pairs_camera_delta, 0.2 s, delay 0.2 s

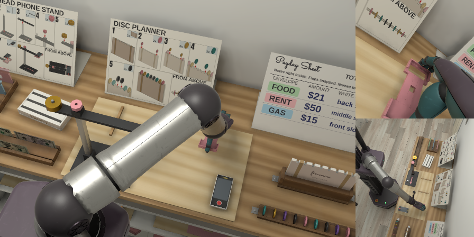R 126 56 1523, -2 59 80, 34 -75 57, 96, tips 16 -23 117, 21 118 117, 4 118 119, -12 118 115, -28 109 99. Base. Camera 1359, 3 -58 -81

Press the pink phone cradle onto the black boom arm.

position x=-51 y=-36 z=-103 rotation rx=-2.5 ry=-0.4 rz=-0.5 thumb thumb_x=-3 thumb_y=+9 thumb_z=+3 index index_x=+0 index_y=-12 index_z=+5 middle middle_x=+0 middle_y=-5 middle_z=+1 ring ring_x=+1 ring_y=-5 ring_z=+2 little little_x=+0 little_y=+1 little_z=-1
